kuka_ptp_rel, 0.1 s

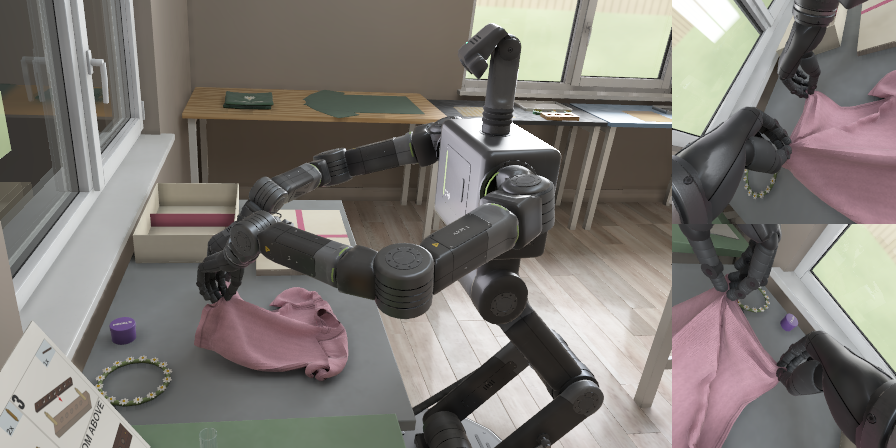R joints 69 23 -74 82 43 -63 43, 600 -49 117, 3 1 -100, 95 31 4, 0, tips 17 48 121, 20 60 126, 4 55 124, -12 52 122, -27 54 109. L joints 79 33 -80 78 85 -51 -9, 594 98 158, 2 -3 -100, -64 77 -4, 0, tips 16 -46 121, 20 -60 125, 4 -59 125, -12 -54 122, -28 -57 110. Torso joints 295. Base. Camera 555 1173 812, -16 -90 -41, -99 15 5

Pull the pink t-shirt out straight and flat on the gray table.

R: GRIP(0.5)
